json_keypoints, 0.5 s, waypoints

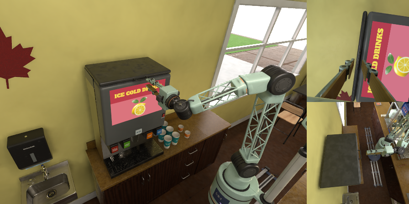R 477 -593 1823, 0 -100 0, 0 0 -100, 32. Base. Camera 1047 259 2335, -49 -68 -54, -84 54 7
{"arm": {"points": [477.7, -472.6, 1823.2, 477.2, -592.7, 1848.9, 477.3, -592.6, 1796.8]}, "base": [0.0, 0.0, 0.000]}

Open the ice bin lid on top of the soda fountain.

{"arm": {"points": [485.4, -547.5, 1815.0, 485.0, -667.5, 1841.0, 485.0, -667.5, 1788.9]}}
